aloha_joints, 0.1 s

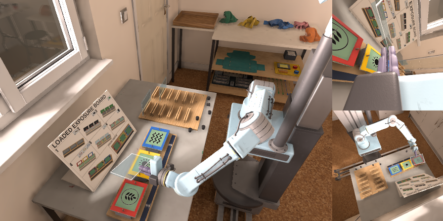R joints -87 72 -41 71 -76 58 38, 499 556 904, 97 -16 -16, 11 -27 96, 3. Torso joints 490. Base. Camera 238 1016 1665, 24 -72 -65, -95 -31 -1
[-1.512, 1.252, -0.709, 1.236, -1.330, 1.018, 0.663, 0.04, 0.490, 0.000, 0.000, 0.000]

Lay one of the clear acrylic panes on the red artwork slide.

[-1.506, 1.374, -0.695, 1.102, -1.382, 0.984, 0.552, 0.00, 0.490, 0.000, 0.000, 0.000]
